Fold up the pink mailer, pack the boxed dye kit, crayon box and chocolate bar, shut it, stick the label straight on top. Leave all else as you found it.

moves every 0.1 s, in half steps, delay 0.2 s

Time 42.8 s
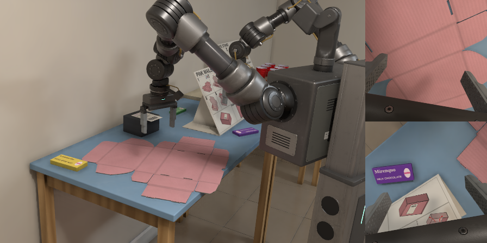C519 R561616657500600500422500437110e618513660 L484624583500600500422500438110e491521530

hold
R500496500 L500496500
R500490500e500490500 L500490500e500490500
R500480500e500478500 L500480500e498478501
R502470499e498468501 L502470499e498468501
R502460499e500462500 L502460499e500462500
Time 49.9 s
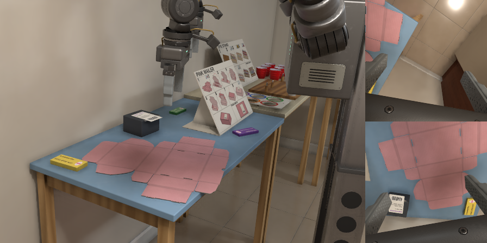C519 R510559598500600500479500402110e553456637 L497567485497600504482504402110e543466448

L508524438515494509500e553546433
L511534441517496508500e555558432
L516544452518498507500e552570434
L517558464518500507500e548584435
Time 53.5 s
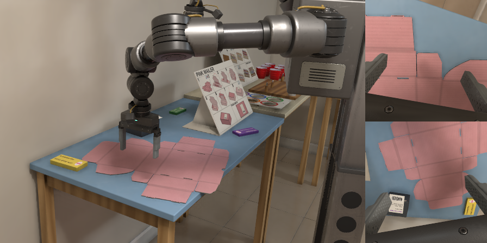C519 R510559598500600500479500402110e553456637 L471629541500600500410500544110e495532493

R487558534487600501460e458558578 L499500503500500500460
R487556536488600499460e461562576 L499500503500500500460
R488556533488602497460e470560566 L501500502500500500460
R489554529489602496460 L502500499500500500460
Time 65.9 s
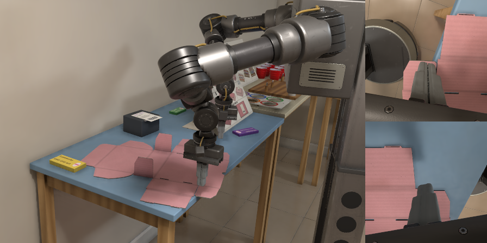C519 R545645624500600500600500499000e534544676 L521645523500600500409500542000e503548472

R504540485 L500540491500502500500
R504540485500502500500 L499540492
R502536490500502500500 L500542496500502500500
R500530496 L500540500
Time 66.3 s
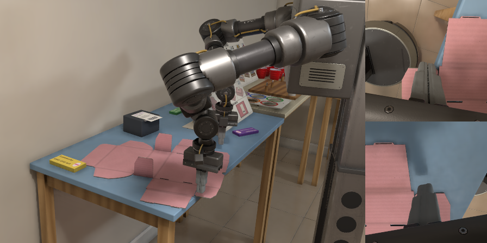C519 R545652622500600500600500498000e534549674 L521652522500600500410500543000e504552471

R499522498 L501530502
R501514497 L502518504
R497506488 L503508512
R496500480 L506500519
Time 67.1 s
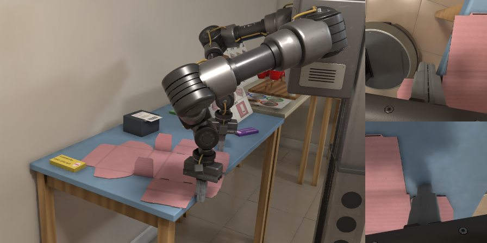C519 R545657619501600501600499497000e534555670 L521659523500600498410500544000e506559473

R495458474 L507458525
R492454466 L507456532e482470523
R490456457 L510456542
R488462448 L511460550505500498500
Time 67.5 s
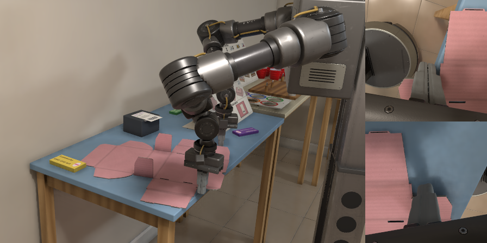C519 R545650617501600502600500497000e531550667 L522651525499600498410500544000e503555475

R488476442484500503500 L514474557515500495500
R487490445476500504500 L513486553522500495500
R490496467482500504500 L508492534515500495500
hold
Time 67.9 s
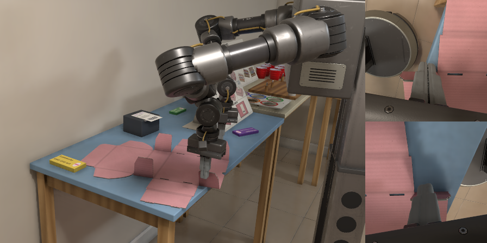C519 R542643607499600495600501496000e528545662 L524644535501600505410499544000e500550481

hold
hold
R492510473488500503500 L508508527512500497500
R486522447478498505500 L513518553522500495500
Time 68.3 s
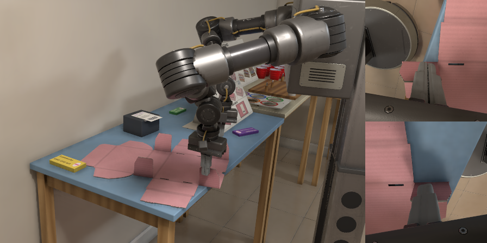C519 R542642605498599490600502496000e530546665 L525643538502600509410498544000e501551479

R486532443485498505500 L515528559518500496500
R486540449e497536464 L512536552
R491544460e496532462 L508542538
R494544472 L507544525
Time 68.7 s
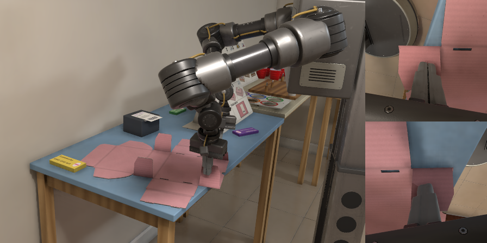C519 R539647595495598480600504497000e531552665 L527647548505598520410496543000e503556479

R498534486 L505536515
R499524494 L501526508
R499512498 L502512504
R500506500 L501506502e499500507
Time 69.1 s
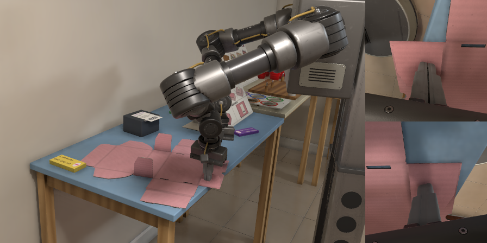C519 R538655590495598480600504497000e531559659 L528655552505598520410496543000e504563485

R502482505504500498500 L500484496496500500500
R505456515507500497500 L498456486492500501500
R509436540514500496500 L491436460486500504500
R516436565520500496500e481428506 L484436435480500504500
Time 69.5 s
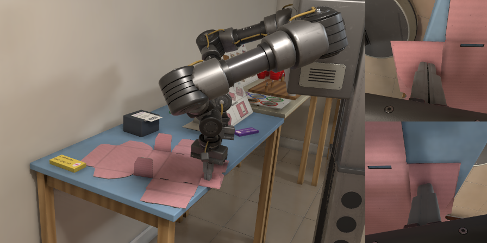C519 R538653591496598482600504497000e531558658 L528653552504598518410496543000e503562486

R510458587520500496500e493440529 L470458421480500504500
R500484598517502495500e508462547 L457482416482500504500
R490498596513510494500 L447498419486500502500
R485502585509518496500 L441502425490500502500
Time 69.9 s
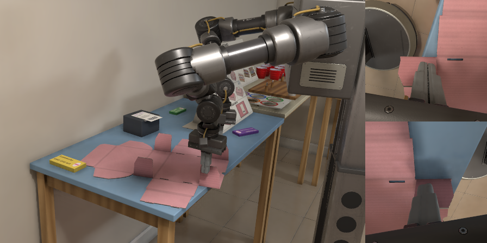C519 R540642605498600494600502497000e528546661 L523642538501600506410498543000e499551485

R481504576506526499500 L436504430
R480506568503532501500 L434506435e521480438
R480506563500534500500 L434508439e521484447
R478506564500534500500 L431510438e520486452
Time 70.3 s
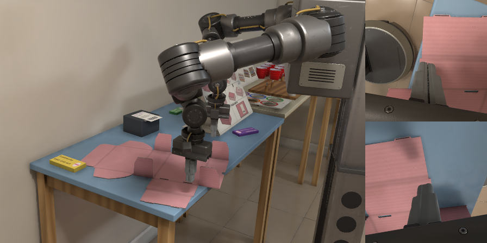C519 R536643623500600500598500482000e533543674 L511643523500600500410500543000e502546471

R476508565500534500500 L430510441e518490461
R476508565500534500500 L436508443e515490469
R478506564500534500500 L461504465
R480506559500532500500 L486500489
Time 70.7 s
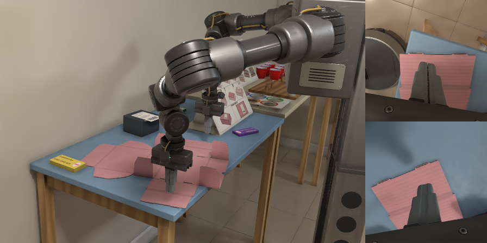C519 R532645637500600500591500458000e540542686 L496645510500600500410500544000e507543461

R488504538500520500500
hold
hold
hold
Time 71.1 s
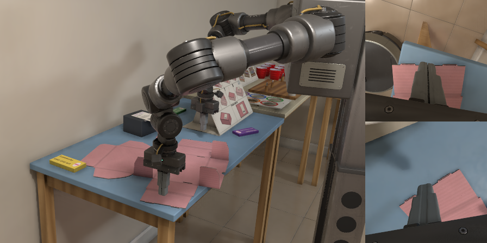C519 R528646647500600500581500442000e546541694 L492645507500600500410500544000e508542458

hold
hold
R501500502
L503500501
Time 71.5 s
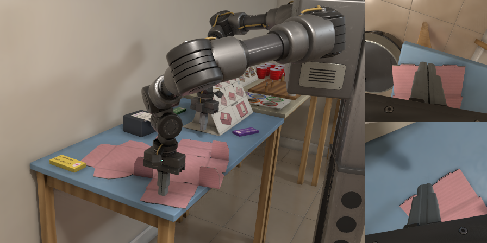C519 R528646647500600500581500442000e546541694 L492645507499600500410500543000e508542458

hold
L500500500
hold
hold
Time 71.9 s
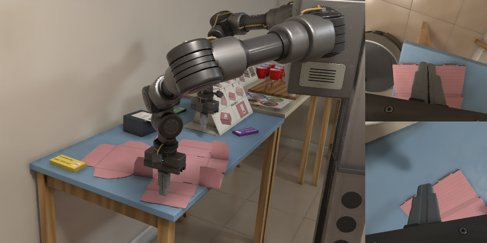C519 R528646647500600500582500442000e546541694 L493645507499600500410500544000e508542459

R501532497500502500500 L496532500
R499562494e495538485 L493560499500502500500
R499560494500502500500 L496558500
R498536496 L496538502
R501520497 L501522502500500500500
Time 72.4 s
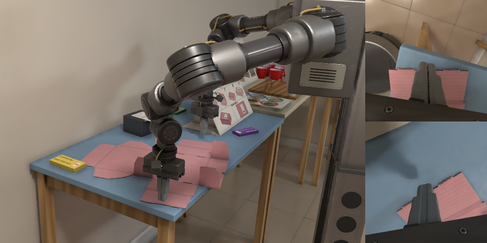C519 R529652646500600500581500441000e545546692 L492652507500600500410500544000e508546460

R501512497 L502512505
R497504488 L506504513
R496500480 L505500517
R495496483 L502494514
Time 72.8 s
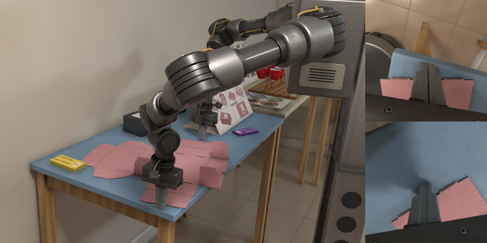C519 R528658646500600500581500441000e545550690 L492658507500600500410500544000e507550462

R494488487 L501486513
R496476486 L502476514
R495468485 L505470515
R496464480 L504464520
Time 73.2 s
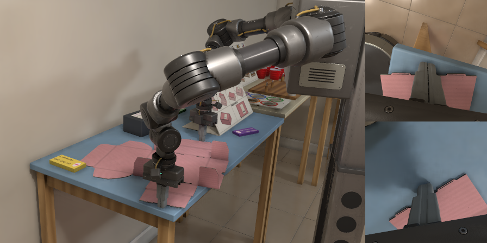C519 R528657644501600502581500441000e544549689 L492656509500600498410500544000e507549464

R494462476 L506462524
R492464473 L506466528
R491468469 L507470532
R490474463 L509474535
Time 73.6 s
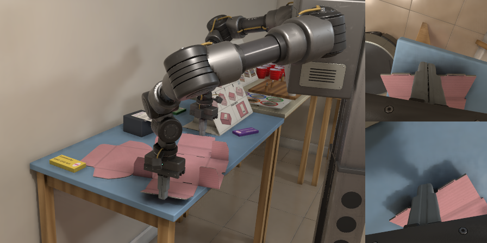C519 R527650642501600502581501441000e542545689 L493649511499600498410500544000e506545463

R489480461 L510478542e487488521
R489486455e478490470 L511488545e484490529
R486490449 L511490550
R486474447 L512474552
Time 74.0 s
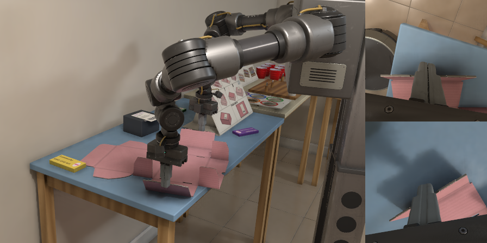C519 R526643637500600501581501441000e539541686 L494643516499600499410500544000e504542466

R484454444 L513454555
R483448437 L517448564
R483454427 L520454574
R481466421 L519466579
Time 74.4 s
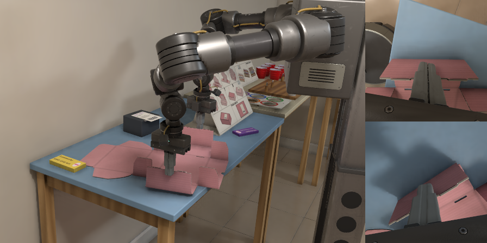C519 R523637626500600500581500441000e534538677 L496637527500600500410500544000e500539474

R479478417e469484424 L519478583e480478588
R479494417e474494422 L521494583e481476591
R482502429 L518502571e490492581
R497498488 L504498514e498496516
